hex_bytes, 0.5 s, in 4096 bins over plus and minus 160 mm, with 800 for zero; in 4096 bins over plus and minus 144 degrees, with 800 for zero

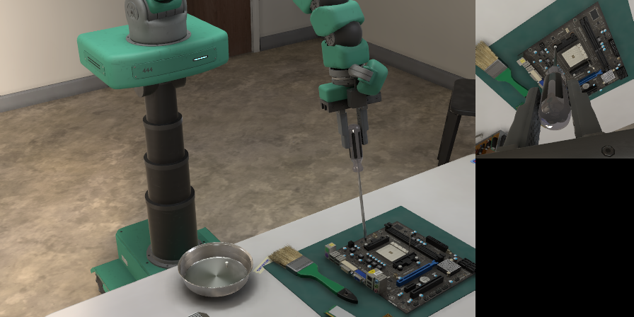R 212 604 1213, 12 98 -16, 96 -7 27, 27. Camera 846, -2 46 89, 100 4 0

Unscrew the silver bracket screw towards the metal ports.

7FE8248017FD7FFB8BFED
